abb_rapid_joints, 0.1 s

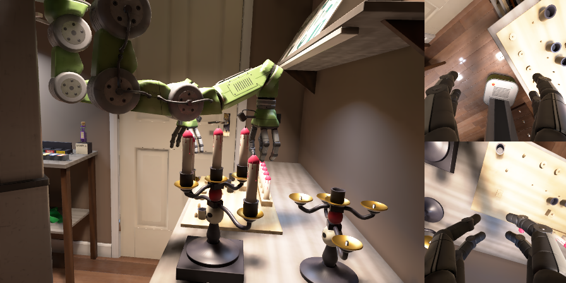R joints 9 -6 76 42 60 -148 -15, 527 -267 1020, 0 -1 -100, 39 92 -1, 43, tips 19 -33 146, 18 27 146, -18 26 146, -18 -27 146. L joints -2 -4 72 35 132 131 -125, 546 181 966, 0 0 -100, 17 -99 0, 126, tips 18 74 147, 18 -74 147, -18 -74 147, -18 74 147. Torso joints 789. Base. Camera -201 -861 1217, 64 75 -17, 76 -65 4
T_ROB_R: MoveAbsJ [8.6,-5.6,76.3,42.4,60.1,-148.4,-15.1], vmax, fine, tool0;
T_ROB_R: g_MoveTo 43.5;
T_ROB_R: Set_thumb [18.5,-32.6,146.4];
T_ROB_R: Set_index [18.4,26.9,146.4];
T_ROB_R: Set_middle [-18.4,26.3,146.0];
T_ROB_R: Set_ring [-18.4,-26.6,146.0];
T_ROB_L: MoveAbsJ [-2.1,-3.6,72.5,35.0,132.4,130.7,-125.4], vmax, fine, tool0;
T_ROB_L: g_MoveTo 126.1;
T_ROB_L: Set_thumb [18.4,74.0,146.6];
T_ROB_L: Set_index [18.4,-74.1,146.5];
T_ROB_L: Set_middle [-18.4,-74.1,146.5];
T_ROB_L: Set_ring [-18.4,74.1,146.5];
Set_torso [788.9];
Set_base [0.0,0.0,0.0];

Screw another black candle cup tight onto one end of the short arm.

T_ROB_R: MoveAbsJ [2.1,-15.5,77.7,50.3,59.7,-147.3,-21.3], vmax, fine, tool0;
T_ROB_R: g_MoveTo 44.7;
T_ROB_R: Set_thumb [18.5,-30.8,146.0];
T_ROB_R: Set_index [18.4,30.7,146.8];
T_ROB_R: Set_middle [-18.4,31.4,146.8];
T_ROB_R: Set_ring [-18.4,-30.6,146.7];
T_ROB_L: MoveAbsJ [-2.1,-3.7,72.5,35.1,132.4,130.7,-125.4], vmax, fine, tool0;
Set_base [0.0,-0.1,0.0];
